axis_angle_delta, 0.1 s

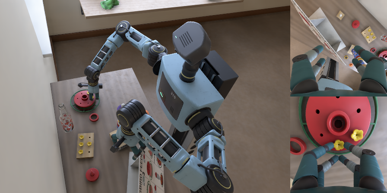R 383 -395 46, 1 0 -100, -32 -95 0, 21, tips 18 -18 130, 19 19 130, -19 7 128, -19 -7 129. L 381 169 409, 0 0 -100, 52 -86 0, 72, tips 19 44 131, 19 -44 131, -19 -44 131, -19 44 131. Base. Camera 539 503 1162, -32 -55 -77, -91 40 10

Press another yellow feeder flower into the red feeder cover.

right position: 0.0 0.0 0.3; rotation: 0.37 0.90 0.22 0.4; gripper: 3.2; thumb: 0.0 -0.8 0.1; index: 0.0 0.7 0.1; middle: 0.0 0.9 0.1; ring: 0.0 -1.0 0.1
left position: 0.0 -0.1 0.0; gripper: 7.2; thumb: 0.0 0.0 0.0; index: 0.0 0.0 0.0; middle: 0.0 0.0 0.0; ring: 0.0 0.0 0.0
base: 0.0 0.0 0.0
